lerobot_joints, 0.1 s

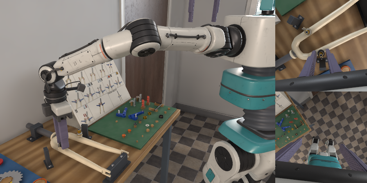R joints 150 -8 -115 61 -24 98 -120, 365 73 469, 0 0 -100, 0 -100 0, 128. L joints 63 107 -99 56 118 -66 -129, 118 787 70, 0 0 -100, -95 -32 0, 32. Torso joints 386. Base. Camera -550 754 513, 87 -32 -37, -34 -94 1
{"right_j1.pos": 149.8, "right_j2.pos": -8.4, "right_j3.pos": -114.6, "right_j4.pos": 60.6, "right_j5.pos": -24.1, "right_j6.pos": 97.9, "right_j7.pos": -120.2, "right_grip.pos": 100, "left_j1.pos": 62.6, "left_j2.pos": 107.3, "left_j3.pos": -99.2, "left_j4.pos": 56.4, "left_j5.pos": 118.3, "left_j6.pos": -66.2, "left_j7.pos": -129.2, "left_grip.pos": 25, "t1.pos": 385.7, "forward.pos": 0.0, "left.pos": 0.0, "turn_left.pos": 0.0}

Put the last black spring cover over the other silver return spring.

{"right_j1.pos": 149.8, "right_j2.pos": -8.4, "right_j3.pos": -114.6, "right_j4.pos": 60.7, "right_j5.pos": -24.1, "right_j6.pos": 97.9, "right_j7.pos": -120.2, "right_grip.pos": 100, "left_j1.pos": 62.5, "left_j2.pos": 107.5, "left_j3.pos": -98.6, "left_j4.pos": 56.5, "left_j5.pos": 118.0, "left_j6.pos": -66.6, "left_j7.pos": -129.1, "left_grip.pos": 25, "t1.pos": 385.8, "forward.pos": 0.0, "left.pos": 0.0, "turn_left.pos": 0.0}
